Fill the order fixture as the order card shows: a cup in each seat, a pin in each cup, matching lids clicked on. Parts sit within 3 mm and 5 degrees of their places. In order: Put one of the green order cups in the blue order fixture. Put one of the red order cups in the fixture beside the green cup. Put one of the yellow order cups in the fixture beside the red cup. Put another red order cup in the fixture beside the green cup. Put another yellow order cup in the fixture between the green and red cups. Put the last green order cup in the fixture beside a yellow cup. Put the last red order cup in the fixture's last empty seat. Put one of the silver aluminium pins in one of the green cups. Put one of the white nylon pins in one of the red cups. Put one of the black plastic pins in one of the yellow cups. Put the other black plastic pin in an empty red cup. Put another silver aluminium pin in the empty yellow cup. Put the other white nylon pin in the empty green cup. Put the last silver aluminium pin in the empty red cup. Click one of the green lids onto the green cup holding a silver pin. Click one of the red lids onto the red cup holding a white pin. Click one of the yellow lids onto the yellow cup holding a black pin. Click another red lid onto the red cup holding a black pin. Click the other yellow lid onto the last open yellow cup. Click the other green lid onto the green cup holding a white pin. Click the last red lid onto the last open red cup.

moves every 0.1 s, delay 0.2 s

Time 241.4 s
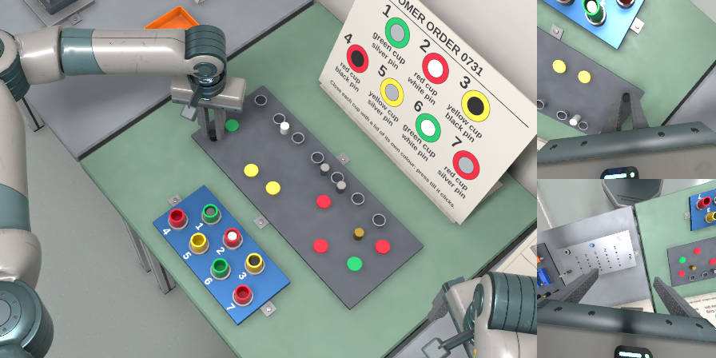C563 R565764308500600500471500596128e545714227 L470811431500600500401500517017e386738418

L500499499500500500500
hold
hold
L499492498
L498484496
L496470489
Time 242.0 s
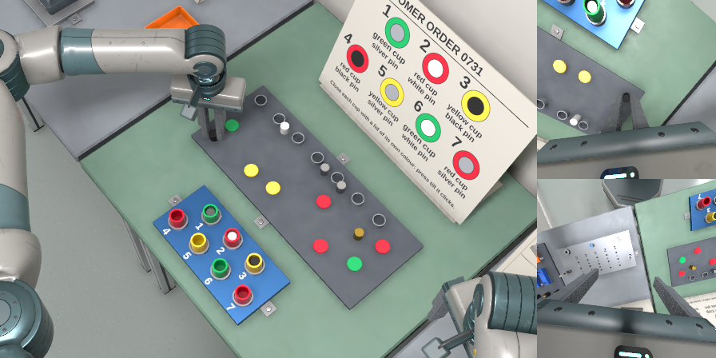C563 R565764308500600500471500596128e545714227 L470811431500600500401500517017e386738418

L492460478
L487464460
L482474444
L478486434
L476494430
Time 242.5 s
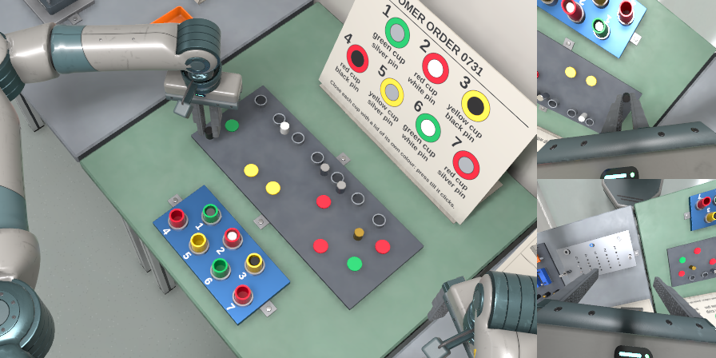C563 R565764308500600500471500596128e545714227 L468800425501600500401500517017e383737417

L476498429
L477500431
L480500439
L483502449
L487504463
